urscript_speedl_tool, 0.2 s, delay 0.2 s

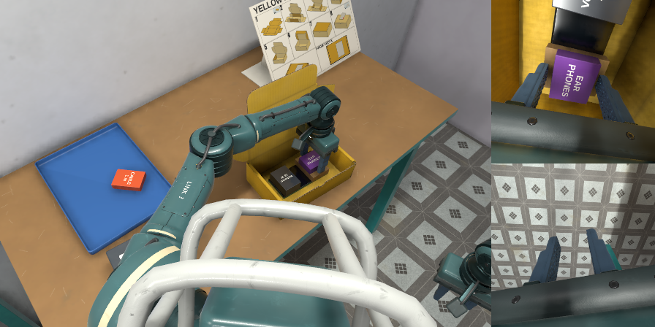R 406 784 278, 1 100 2, -83 0 56, 35. L 179 827 678, 0 100 0, -56 0 83, 62. Base. Camera 879, 0 78 63, 100 1 0

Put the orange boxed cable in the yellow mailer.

speedl(in_tool([0.000, 0.000, 0.000, 0.00, 0.00, 0.00]), a=5) # right
rq_move(173) # right
speedl(in_tool([0.170, -0.010, -0.177, 0.02, -0.04, -0.13]), a=5) # left
rq_move(111) # left
set_base([0.000, 0.000, 0.00])
